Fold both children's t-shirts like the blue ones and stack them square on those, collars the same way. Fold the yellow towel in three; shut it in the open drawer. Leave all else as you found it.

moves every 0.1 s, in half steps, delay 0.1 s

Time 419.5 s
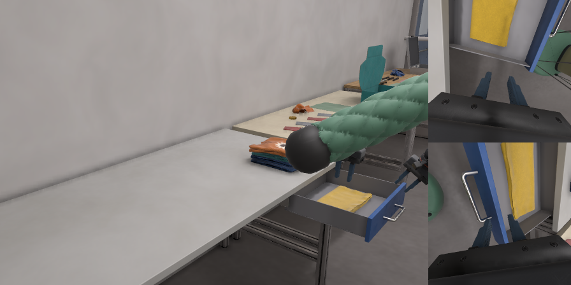C518 R686662618457583536437444553036e774582699 L617642593497600508577507436035e558574480

R521542455512500513500 L457472459
R517544465511500512500e486546471 L456476460
R513546473507500510500e487536475 L458478464
R510548480505500506500e492530479 L462482466
R509536488502500503500e494520485 L475488473
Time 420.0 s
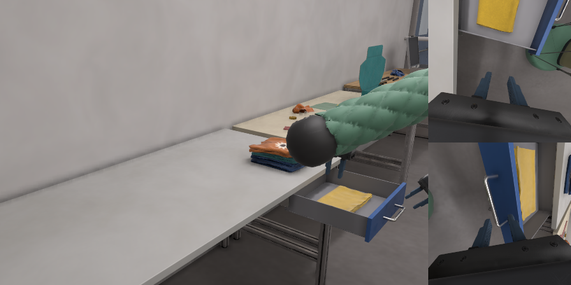C518 R691674607447573544445431547036e772597690 L605635583497600508577507436035e556564465

R505522494502500503500 L485492483
R503510498501500502500 L494496495
L499496498
hold
hold
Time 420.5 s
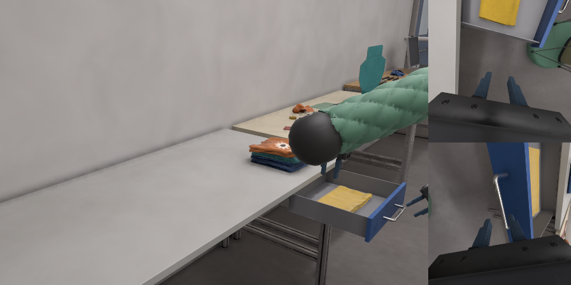C518 R692680605446571546446429546036e771601687 L601633579497600507577507436035e556561459

hold
hold
L503498500
R501498502 L504498502
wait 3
R495500506500500500493
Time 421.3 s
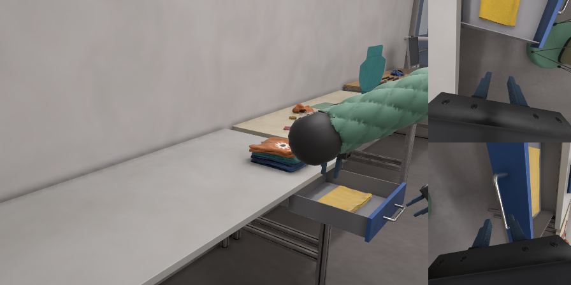C518 R692680605446571546446429546036e771600687 L601633579497600507577507436035e556561460

R488504514
R481508519500500500496
R477514519 L503498500
R477518519e480492507
R480522517
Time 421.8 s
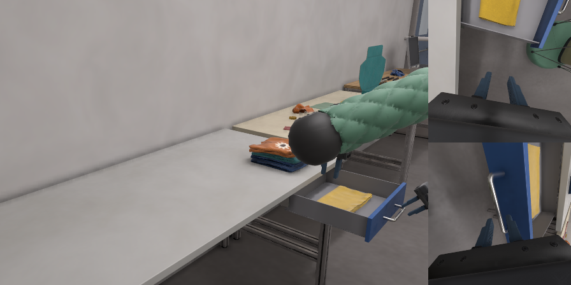C518 R688683609446571546446429546028e770599688 L601633580497600507577507436035e556561460

R485522513
R490518510
R495510504
hold
hold
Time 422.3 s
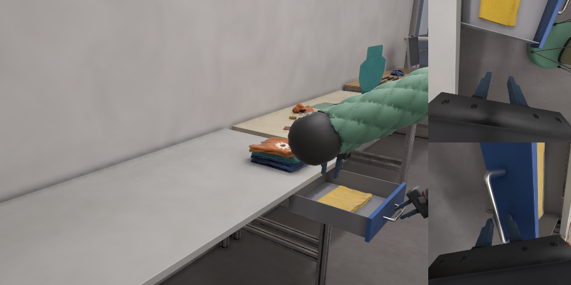C518 R684688612446571546446429546028e768599688 L601633580497600507577507436035e556561460

hold
R501498502500500500494
hold
hold
R502498499500500500494
hold
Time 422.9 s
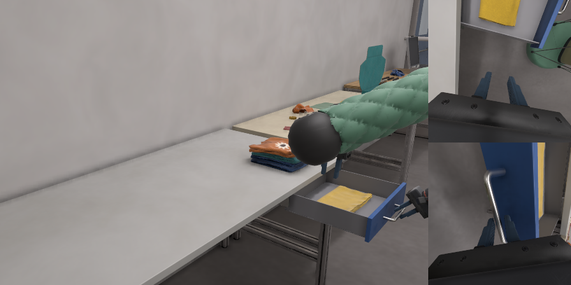C518 R684688613446571545446429546016e768599689 L601633580497600507577507436035e556561460

R502498499500500500494
hold
R502496499501500502496
hold
R502496499500500500500
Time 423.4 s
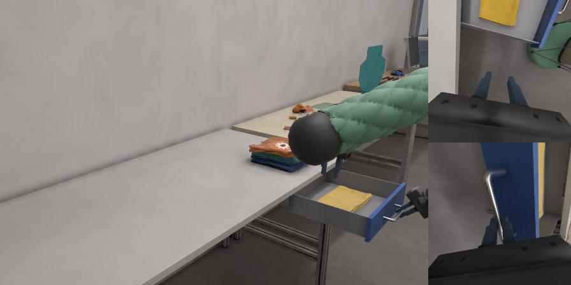C518 R684688613446571546446429545012e768599688 L601633580497600507577507436035e556561460

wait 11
R498496501
R494496505
R487496512
R480496517 L502498499
R474496522
R469496525
